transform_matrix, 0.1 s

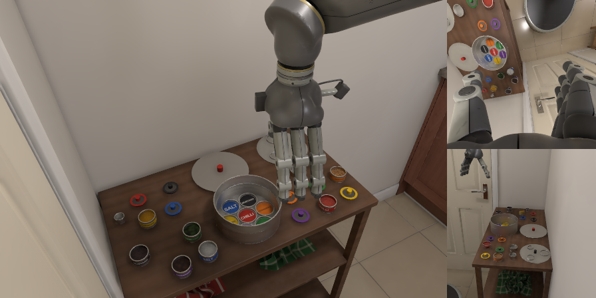R 416 -308 414, 0 0 -100, 0 100 0, 152, tips 0 -92 176, 30 90 178, 0 90 178, -30 90 178. Base. Camera 596 182 870, -9 -76 -64, -99 15 -4
matrix: -1.000 0.001 0.001 0.416 0.001 1.000 -0.002 -0.308 -0.001 -0.002 -1.000 0.414; gripper: 0.152; thumb: 0.000 -0.092 0.176; index: 0.030 0.090 0.178; middle: 0.000 0.090 0.178; ring: -0.030 0.090 0.178
base: 0.000 0.000 0.000

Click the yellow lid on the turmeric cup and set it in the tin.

matrix: -1.000 0.000 0.000 0.416 0.000 1.000 0.000 -0.309 0.000 0.000 -1.000 0.414
base: 0.034 -0.002 -0.103
